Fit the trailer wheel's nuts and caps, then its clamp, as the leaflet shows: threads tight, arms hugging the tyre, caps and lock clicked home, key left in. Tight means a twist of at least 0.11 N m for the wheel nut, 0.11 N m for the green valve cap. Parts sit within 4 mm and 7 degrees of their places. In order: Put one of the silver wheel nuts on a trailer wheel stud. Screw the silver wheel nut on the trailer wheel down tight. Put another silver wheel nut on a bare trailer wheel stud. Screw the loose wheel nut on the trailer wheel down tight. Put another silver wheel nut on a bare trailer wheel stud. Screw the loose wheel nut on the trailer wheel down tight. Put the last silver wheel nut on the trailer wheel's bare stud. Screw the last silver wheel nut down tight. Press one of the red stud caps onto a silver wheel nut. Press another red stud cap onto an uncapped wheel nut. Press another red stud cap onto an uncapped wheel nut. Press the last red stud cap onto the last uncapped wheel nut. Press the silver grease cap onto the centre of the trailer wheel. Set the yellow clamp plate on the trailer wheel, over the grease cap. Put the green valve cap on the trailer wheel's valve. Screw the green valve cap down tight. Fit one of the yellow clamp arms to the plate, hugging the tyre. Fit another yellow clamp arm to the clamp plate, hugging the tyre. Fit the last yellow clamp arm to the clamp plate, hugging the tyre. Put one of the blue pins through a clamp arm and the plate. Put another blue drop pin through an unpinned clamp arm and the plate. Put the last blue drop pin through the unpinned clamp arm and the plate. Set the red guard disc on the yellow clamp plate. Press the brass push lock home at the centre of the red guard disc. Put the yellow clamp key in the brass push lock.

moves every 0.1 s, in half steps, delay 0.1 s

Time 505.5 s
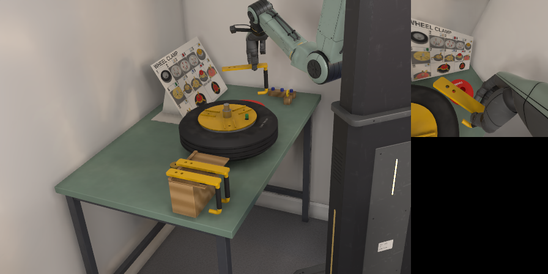C528 R537655681501600500495500600025t520533648i531578650m508578649r487552567e582622579

R545556503501466502500
R543558503501466502500
R542558502501466502500
R544556501502466499500
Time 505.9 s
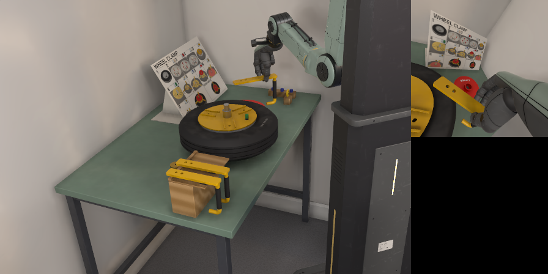C528 R546669682500600499469501595025t520533648i531578650m508578649r487552567e587623574

R545554503502466499500
R542552502501468502500
R531546502501476502500
R520538502500484500500
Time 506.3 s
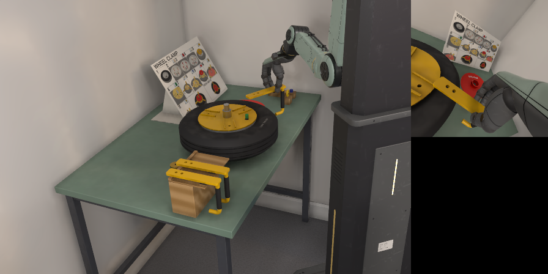C528 R554679683500600500449500586025t520533648i531578650m508578649r487552567e589623574

R509520501
hold
hold
R501496497
